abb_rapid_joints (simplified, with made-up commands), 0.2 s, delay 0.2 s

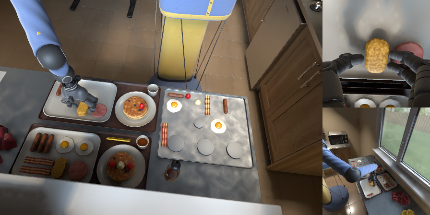R joints 96 73 -122 107 -65 -5 38, 598 -563 30, -1 2 -100, 9 100 2, 52, tips 0 -38 166, 15 37 167, -15 37 167. Torso joints 751. Base. Camera 1116 -227 938, -51 6 -86, -1 100 7
MoveAbsJ [96.0,72.8,-121.5,107.2,-64.5,-5.1,37.7], v10, fine, tool0;
g_MoveTo 52.4;
Set_thumb [0.0,-38.0,165.6];
Set_index [15.2,36.8,167.4];
Set_middle [-15.2,37.0,167.4];
Set_torso [750.9];
Set_base [0.0,0.0,0.0];

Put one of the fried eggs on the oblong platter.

MoveAbsJ [97.5,73.6,-120.3,108.3,-67.1,-4.5,38.2], v100, fine, tool0;
g_MoveTo 62.5;
Set_thumb [0.0,-43.9,168.8];
Set_index [15.2,40.3,169.4];
Set_middle [-15.2,40.3,169.3];
